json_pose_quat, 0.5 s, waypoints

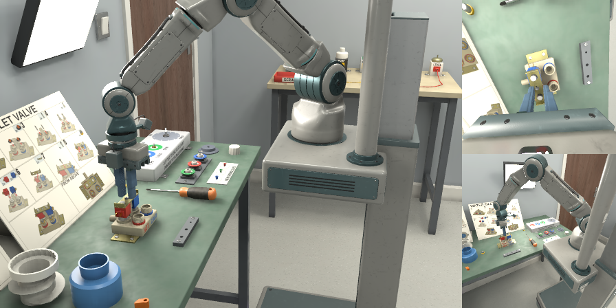R 454 396 93, -1 0 -100, -99 13 1, 18. Base. Camera -76 1350 603, 26 -90 -36, -96 -28 0
{"arm": {"position": [0.454, 0.396, 0.093], "rotation": [0.002, 0.658, -0.753, -0.004], "gripper": 0.018}, "base": [0.000, 0.000, 0.000]}

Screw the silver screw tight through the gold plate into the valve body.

{"arm": {"position": [0.455, 0.396, 0.093], "rotation": [-0.002, 0.962, -0.275, -0.006]}}
